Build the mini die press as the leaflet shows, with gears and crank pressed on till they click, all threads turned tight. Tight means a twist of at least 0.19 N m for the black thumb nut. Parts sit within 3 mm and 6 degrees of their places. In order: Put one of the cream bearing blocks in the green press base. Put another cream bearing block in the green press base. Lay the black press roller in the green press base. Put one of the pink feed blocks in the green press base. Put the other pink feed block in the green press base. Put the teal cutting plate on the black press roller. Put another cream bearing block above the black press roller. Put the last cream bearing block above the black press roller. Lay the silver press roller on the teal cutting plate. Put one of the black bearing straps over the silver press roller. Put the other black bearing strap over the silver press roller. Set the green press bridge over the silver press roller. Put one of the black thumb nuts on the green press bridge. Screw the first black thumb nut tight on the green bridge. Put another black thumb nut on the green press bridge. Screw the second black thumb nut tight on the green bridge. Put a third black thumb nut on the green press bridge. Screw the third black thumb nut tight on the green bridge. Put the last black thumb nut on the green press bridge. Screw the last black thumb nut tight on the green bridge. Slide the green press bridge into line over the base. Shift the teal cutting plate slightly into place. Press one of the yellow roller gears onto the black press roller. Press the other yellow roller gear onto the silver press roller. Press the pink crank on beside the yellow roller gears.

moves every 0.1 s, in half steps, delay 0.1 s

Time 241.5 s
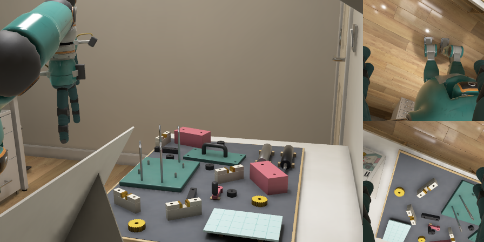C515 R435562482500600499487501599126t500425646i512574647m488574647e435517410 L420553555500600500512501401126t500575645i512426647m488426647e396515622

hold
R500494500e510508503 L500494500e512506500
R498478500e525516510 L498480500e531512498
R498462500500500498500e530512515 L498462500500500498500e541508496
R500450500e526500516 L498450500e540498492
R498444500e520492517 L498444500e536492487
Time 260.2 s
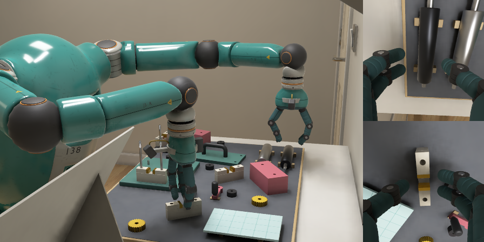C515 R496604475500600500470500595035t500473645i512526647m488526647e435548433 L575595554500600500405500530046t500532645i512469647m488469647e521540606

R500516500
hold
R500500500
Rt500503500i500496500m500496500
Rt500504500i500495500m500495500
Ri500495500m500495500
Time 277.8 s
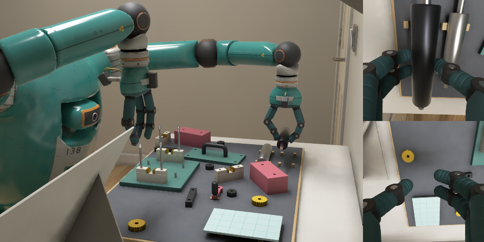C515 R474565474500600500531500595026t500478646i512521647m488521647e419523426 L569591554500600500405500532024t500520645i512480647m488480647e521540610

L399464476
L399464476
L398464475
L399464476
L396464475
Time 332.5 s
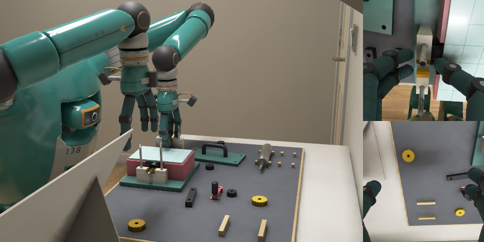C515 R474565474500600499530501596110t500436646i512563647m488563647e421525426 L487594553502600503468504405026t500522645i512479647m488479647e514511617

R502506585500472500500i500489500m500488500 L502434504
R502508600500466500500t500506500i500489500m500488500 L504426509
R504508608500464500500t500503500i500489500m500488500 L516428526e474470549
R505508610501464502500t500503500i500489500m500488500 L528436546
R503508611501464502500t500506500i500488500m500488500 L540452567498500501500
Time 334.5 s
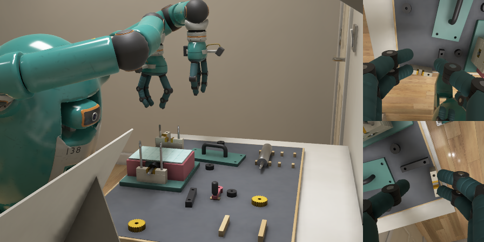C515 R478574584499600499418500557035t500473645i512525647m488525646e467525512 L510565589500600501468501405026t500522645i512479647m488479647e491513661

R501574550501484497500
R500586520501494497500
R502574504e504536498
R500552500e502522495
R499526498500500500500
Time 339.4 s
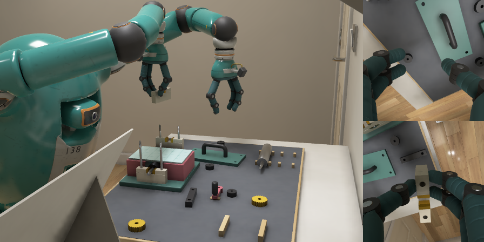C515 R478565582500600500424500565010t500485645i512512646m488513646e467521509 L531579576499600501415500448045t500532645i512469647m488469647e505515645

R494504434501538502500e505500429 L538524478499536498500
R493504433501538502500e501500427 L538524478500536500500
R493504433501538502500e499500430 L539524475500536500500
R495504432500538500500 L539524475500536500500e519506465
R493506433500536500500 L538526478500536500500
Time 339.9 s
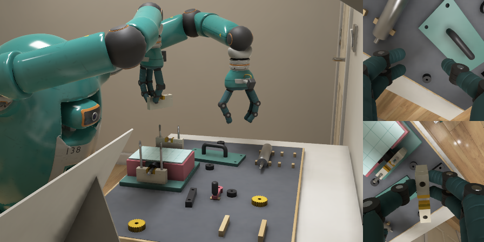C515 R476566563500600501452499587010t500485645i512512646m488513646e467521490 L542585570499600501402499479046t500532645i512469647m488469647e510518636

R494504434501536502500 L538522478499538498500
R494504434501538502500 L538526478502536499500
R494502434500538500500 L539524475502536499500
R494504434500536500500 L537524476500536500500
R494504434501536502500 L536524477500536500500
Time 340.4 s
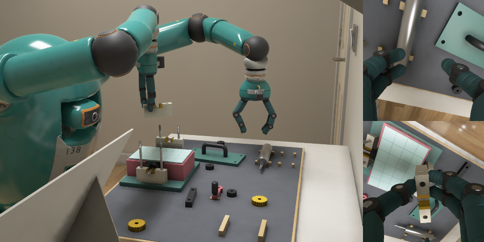C515 R475567546501600502484498599010t500485645i512512646m488513646e463522472 L552592563499600501401499513046t500532645i512469647m488469647e515522627

R494504434501538502500 L533520480499530498500
R495504432501538502500 L526516486499524498500
R493504433500536500500 L515508493
R494504434500536500500 L503504497500504500500
R494504443500532500500 L500500500
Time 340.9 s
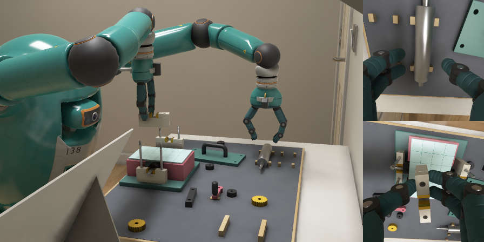C515 R473568529501600503515497599010t500485645i512512646m488513646e457524458 L557595560500600501405500530046t500532645i512469647m488469647e517525621

R495504456501524502500e472498462
R498500477499514503500e484494479
R500500491498504501500
hold
hold
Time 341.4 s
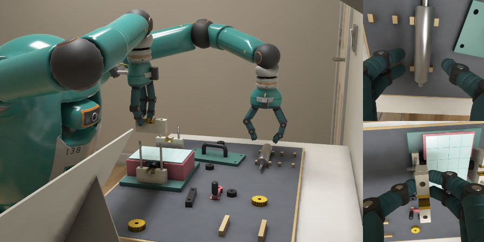C515 R472569522501600503530497595010t500485645i512512646m488513646e451523450 L557595560500600501405500530046t500532645i512469647m488469647e517525621

R495510489499502498500
R493522479
R494524483501502497500
R497520495
R500516500
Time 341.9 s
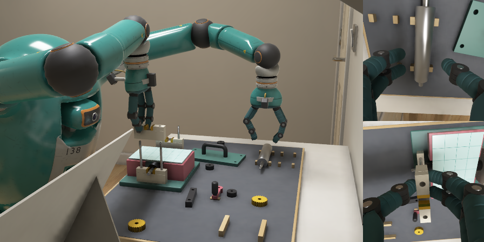C515 R471573518502600503531496595010t500485645i512512646m488513646e449526447 L557595560500600501405500530046t500532645i512469647m488469647e517525621

R500516500
R500510500
hold
hold
R500510500
R500518500
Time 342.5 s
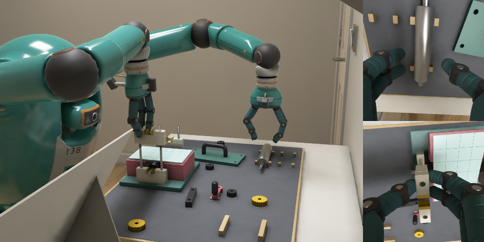C515 R471576519502600503531496595010t500485645i512512646m488512646e449527446 L557595560500600501405500530046t500532645i512469647m488469647e517525621

R500522500
R501518502
R501510502
R500504500
hold
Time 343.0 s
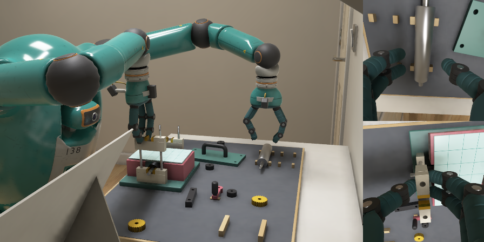C515 R471580519502600503531497595010t500485644i512512646m488512646e449530446 L557595560500600501405500530046t500532645i512469647m488469647e517525621

hold
R500520500
R500540500
R500548500
R501544502
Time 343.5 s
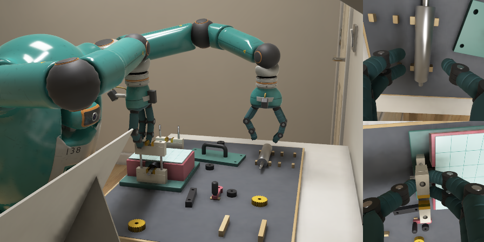C515 R471584519502600503531497595010t500485644i512512646m488513646e449533446 L557595560500600501405500530046t500532645i512469647m488469647e517525621

R501536502
R500524500
R500512500
hold
hold
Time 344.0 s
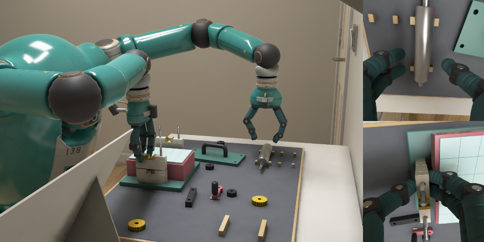C515 R471593519502600503531496595010t500485644i512512646m488512646e449538445 L557595560500600501405500530046t500532645i512469647m488469647e517525621

hold
Rt500510496i500492497m500492497
Rt500499500i500499500m500499500
Rt500499500i500501500m500501500
Rt500498500i500503500m500503500
Rt500497500i500504500m500504500
Rt500495500i500507500m500506500
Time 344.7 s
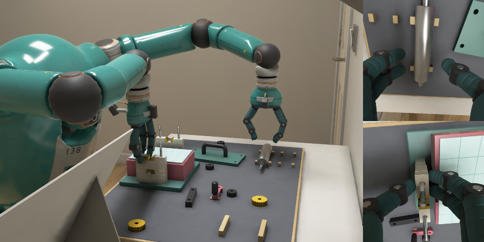C515 R471593519502600503531496595015t500482645i512514647m488514647e449538445 L557595560500600501405500530046t500532645i512469647m488469647e517525621

hold
Rt500498500m500504500
hold
hold
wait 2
R500474500
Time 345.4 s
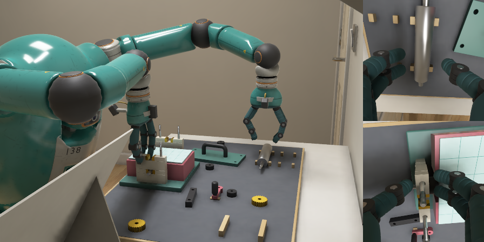C515 R471593519502600503531496595026t500478645i512521647m488521647e449538445 L557595560500600501405500530046t500532645i512469647m488469647e517525621

R500446500
R502428499500498500500e497452503
R503424497498494501500e495448504
R510430489498482501500
R518446483500470500500
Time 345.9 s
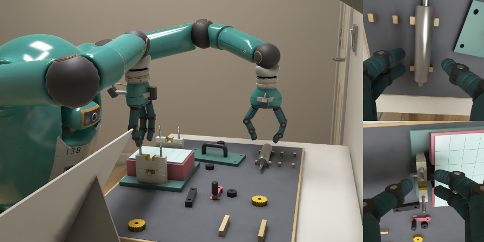C515 R471579518502600503529497596026t500478645i512521647m488521647e449529446 L557595560500600501405500530046t500532645i512469647m488469647e517525621

R522468477500464500500
R522482477499462498500t500495501i500505500m500505500
R522492477497462499500
R523496478497462499500t500496500
R524498476497462499500
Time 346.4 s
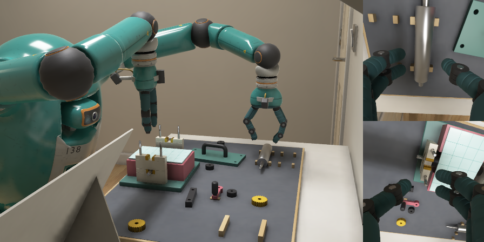C515 R477570513502600503498497600032t500475646i512524647m488524647e447527444 L557595560500600501405500530046t500532645i512469647m488469647e517525621

R522500477500462500500
R522500477500462500500
R522500477497462499500
R522498477497460499500e497496497
R523498478499460498500e491480495
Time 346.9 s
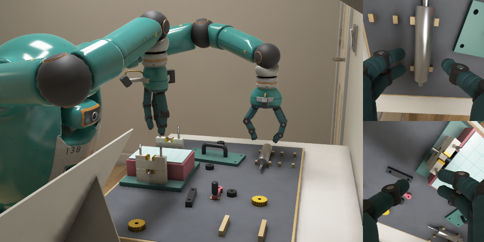C515 R484570506501600502460499592036t500473645i512526647m488526647e446529443 L557595560500600501405500530046t500532645i512469647m488469647e517525621

R522498477499462498500e491482495
R522498477499462498500e493494494
R522500477498462501500
R522502477498462501500
R523500478499462498500
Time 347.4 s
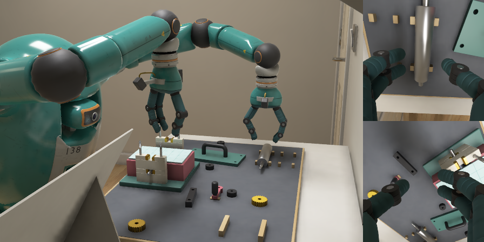C515 R489569500500600501433499574036t500473645i512526647m488526647e445527442 L557595560500600501405500530046t500532645i512469647m488469647e517525621

R522500477499462498500
R522500477497462499500
R520504477497462499500
R522510477499460498500
R522518477500462500500
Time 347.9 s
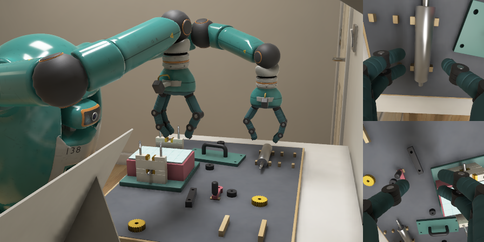C515 R495570493500600500409500543036t500473645i512526647m488526647e445530441 L557595560500600501405500530046t500532645i512469647m488469647e517525621

R519538480498466501500
R517562484497472499500
R511586490499484498500e497538493
R503592497
R500576500
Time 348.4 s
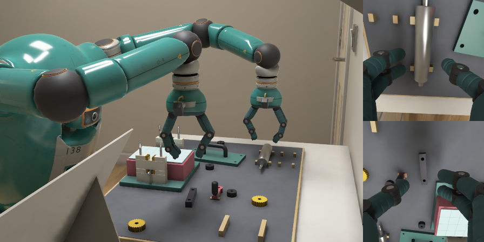C515 R500583489500600500402500520036t500473645i512526647m488526647e445537440 L557595560500600501405500530046t500532645i512469647m488469647e517525621

R498554501500500500500
R500528500
hold
hold
hold
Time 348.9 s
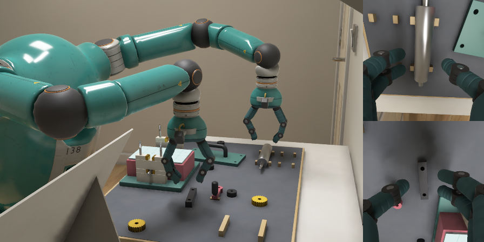C515 R500595489500600500402500520036t500473645i512526647m488526647e444543440 L557595560500600501405500530046t500532645i512469647m488469647e517525621

L500522500500502500500
L500542500
L498548501500502500500
L500542500
L500536500
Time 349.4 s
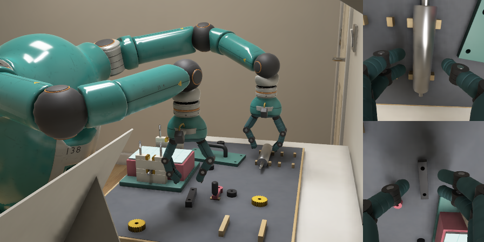C515 R500595489500600500402500520036t500473645i512526647m488526647e444543440 L557604560500600501405500531046t500532645i512469647m488469647e518529621

L500532500
L500518500
L500506500
hold
Lt500495500i500505500m500505500
hold
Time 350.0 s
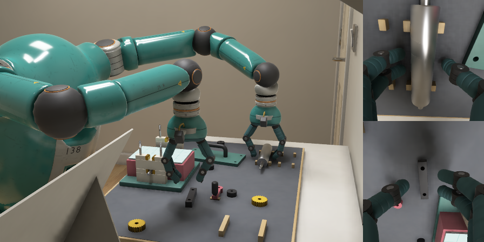C515 R500595489500600500402500520036t500473645i512526647m488526647e444543440 L557609560500600501405500531044t500531645i512470647m488470647e518531621

Lt500495500i500505500m500505500
Lt500495500i500505500m500505500
Lt500495500i500505500m500505500
Lt500495500i500505500m500505500
Lt500495500i500502500m500505500
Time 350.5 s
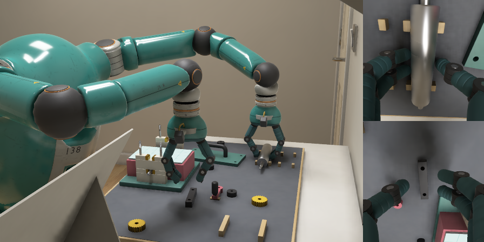C515 R500595489500600500402500520036t500473645i512526647m488526647e444543440 L557609560500600501405500531029t500523645i512477647m488477647e518531621

Lt500495500i500500499m500499500
Lt500495498i500505498m500504498
Lt500486494i500514496m500513496
Lt500477489i500521493m500521493
Lt500476488i500522492m500522492
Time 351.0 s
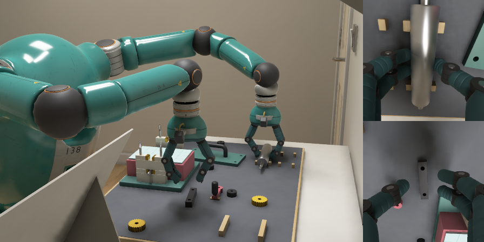C515 R500595489500600500402500520036t500473645i512526647m488526647e444543440 L557609560500600501405500531024t500520645i512479646m488479646e518531621

Lt500475488
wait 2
L500478500e498486501
L497458499e495476504
R498498501 L489440496e492468510
L476434491e493468508
L450440481e492468510
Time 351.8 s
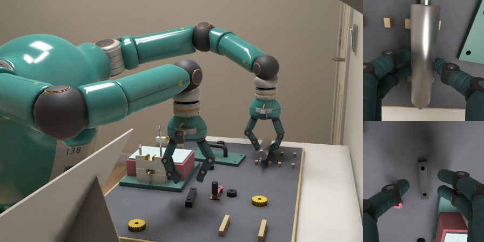C515 R500595489500600500402500520036t500473645i512526647m488526647e444543440 L556602560500600501405500531024t500520645i512479646m488479646e518527621

R500502500 L426450473e490470511
L411454470e489470510
L411454470e491470504
L409458469e493474499
L411452469e493470490
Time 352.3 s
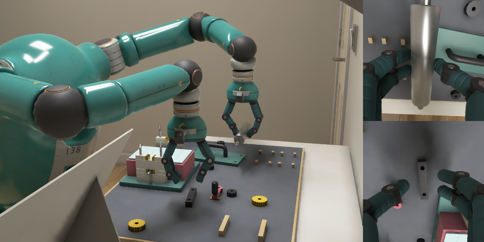C515 R499595489500600500402500520036t500473645i512526647m488526647e444543440 L535587553501600501405500531024t500520645i512479646m488479646e515517624

L409456469e494472487
L411456469e494470483
L411456469499500503500
L411456469
L409456469
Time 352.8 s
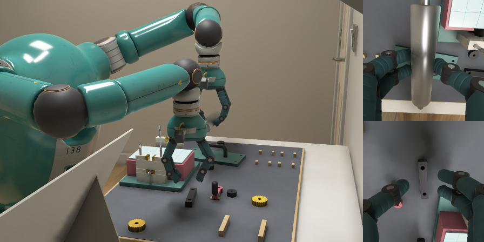C515 R500595489500600500402500520036t500473645i512526647m488526647e444543440 L513576546500600501405500531024t500520645i512479646m488479646e514511620

L411454469
L411454469e488462455
L411462470e487464453
L422496474e492478455
L442536480e500498458
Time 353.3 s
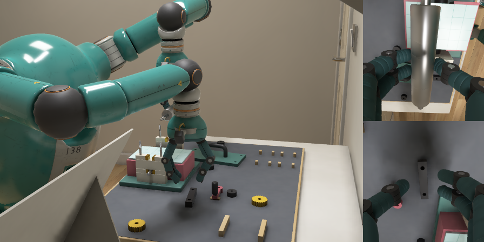C515 R499595489500600500402500520036t500473645i512526647m488526647e444543440 L487565537500600501405500531024t500520645i512479646m488479646e511501606

L469566490e511520471
L491574495e515530480
L500562500e512526488
L500544500
L500522500
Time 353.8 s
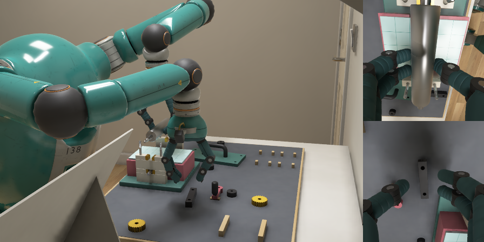C515 R500595489500600500402500520036t500473645i512526647m488526647e444543440 L481580535500600501405499531024t500520645i512479646m488479646e513506600

hold
L500498500
hold
L501500502
L501510502499500498500
L499522503
